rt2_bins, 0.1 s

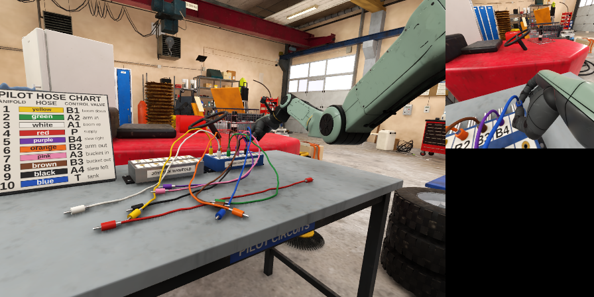R 804 -366 956, 43 44 -78, 70 -71 -1, 2, tips 21 41 128, 25 70 132, 8 55 75, -14 52 67. Camera 133 435 1100, 71 -68 -18, -69 -73 4

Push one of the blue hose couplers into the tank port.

0 129 129 124 128 128 128 255 128 128 128 128 128 128 128 128 128 128 128 128
